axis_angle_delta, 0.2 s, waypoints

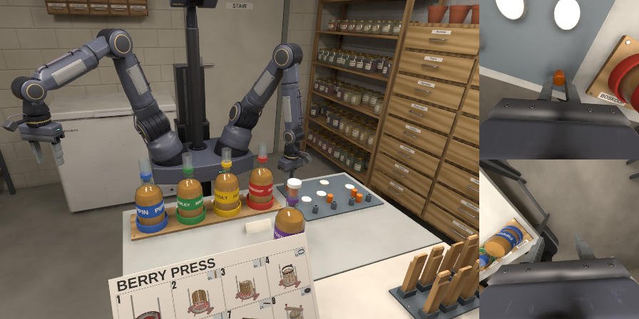R 280 -541 1032, 0 0 -100, -49 -87 0, 60. L 282 338 790, 0 0 -100, 28 -96 0, 23. Base. Camera 1269 -270 1447, -84 32 -43, 34 94 2

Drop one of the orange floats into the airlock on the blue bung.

right position: 0.0 0.0 0.0
left position: 0.1 -0.1 1.9; rotation: 0.00 0.15 -0.99 0.5; gripper: 1.9
base: 0.0 0.0 0.0
